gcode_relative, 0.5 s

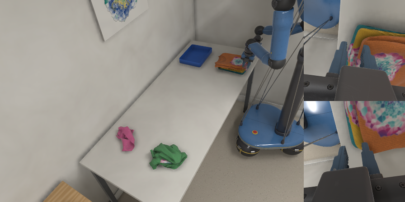R 275 -136 888, 9 21 -97, 100 -1 9, 28. L 276 12 888, 9 -10 -99, 100 0 9, 28. Base. Camera -103 1650 2086, 49 -55 -68, -82 -54 -16

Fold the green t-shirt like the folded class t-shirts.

T1 G91 G1 X21.0 Y-15.6 Z37.1 A-2.1 B0.1 C0.0 S27.8
T2 G91 G1 X20.4 Y13.9 Z37.4 A2.2 B-0.1 C-12.1 S28.0
